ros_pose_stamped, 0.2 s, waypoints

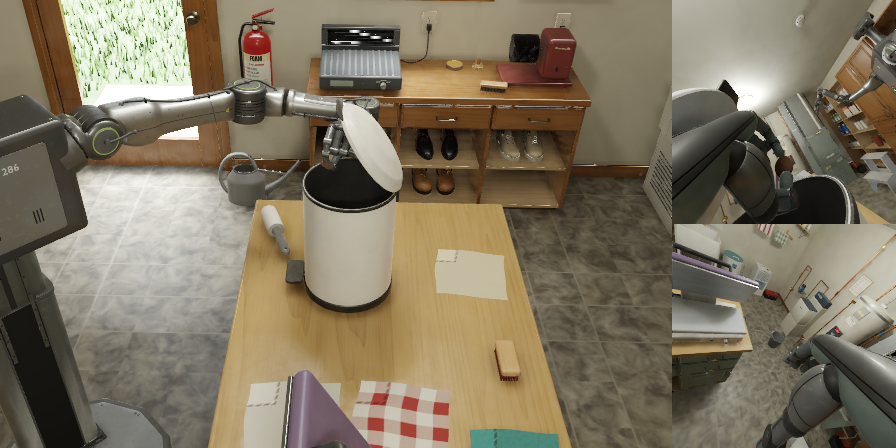R 689 -494 1487, 0 0 -100, 100 0 0, 114, tips 18 -13 147, 25 124 148, 5 125 149, -15 125 145, -33 123 122. L 420 696 1306, 31 -75 -58, -30 50 -81, 14, tips 20 -33 129, 21 -77 129, 8 -54 75, -12 -51 66, -26 -50 61. Camera 1510 -324 2253, -57 55 -60, 69 72 1
right_pose: {position: {x: 0.6887, y: -0.4939, z: 1.4873}, orientation: {x: -0.707, y: -0.707, z: 0.001, w: 0.000}}
right_gripper: {position: 0.1142}
right_thumb: {thumb_x: 0.0177, thumb_y: -0.0126, thumb_z: 0.1470}
right_index: {index_x: 0.0251, index_y: 0.1241, index_z: 0.1484}
right_middle: {middle_x: 0.0047, middle_y: 0.1246, middle_z: 0.1491}
right_ring: {ring_x: -0.0149, ring_y: 0.1251, ring_z: 0.1447}
right_little: {little_x: -0.0334, little_y: 0.1229, little_z: 0.1224}
left_pose: {position: {x: 0.4201, y: 0.6960, z: 1.3057}, orientation: {x: -0.210, y: 0.864, z: -0.452, w: 0.068}}
left_gripper: {position: 0.0141}
left_thumb: {thumb_x: 0.0205, thumb_y: -0.0334, thumb_z: 0.1285}
left_index: {index_x: 0.0207, index_y: -0.0768, index_z: 0.1292}
left_middle: {middle_x: 0.0078, middle_y: -0.0539, middle_z: 0.0751}
left_ring: {ring_x: -0.0120, ring_y: -0.0506, ring_z: 0.0663}
left_little: {little_x: -0.0263, little_y: -0.0495, little_z: 0.0605}

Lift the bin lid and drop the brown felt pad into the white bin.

right_pose: {position: {x: 0.6882, y: -0.4939, z: 1.4875}, orientation: {x: -0.707, y: -0.707, z: 0.001, w: 0.001}}
left_pose: {position: {x: 0.4199, y: 0.6964, z: 1.3061}, orientation: {x: -0.209, y: 0.865, z: -0.452, w: 0.068}}
left_gripper: {position: 0.0000}
left_thumb: {thumb_x: 0.0209, thumb_y: -0.0401, thumb_z: 0.1254}
left_index: {index_x: 0.0217, index_y: -0.0708, index_z: 0.1268}
left_ring: {ring_x: -0.0123, ring_y: -0.0505, ring_z: 0.0667}
left_little: {little_x: -0.0257, little_y: -0.0495, little_z: 0.0610}
